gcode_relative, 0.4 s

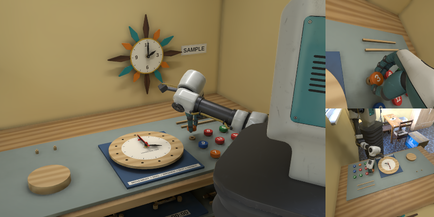R 429 -458 67, 0 -1 -100, 24 -97 1, 27, tips 15 26 124, 23 68 125, 6 68 125, -10 41 59, -21 40 53. Base. Camera -30 601 590, 45 -82 -37, -88 -48 0

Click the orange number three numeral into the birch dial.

G91 G1 X19.3 Y68.5 Z13.7 A-0.2 B0.3 C-13.2 S12.3
M100 (thumb) -0.5 1.0 -0.6
M100 (index) 0.8 0.9 -0.7
M100 (ring) 0.2 1.5 -2.1
M100 (little) -0.5 1.0 -1.7
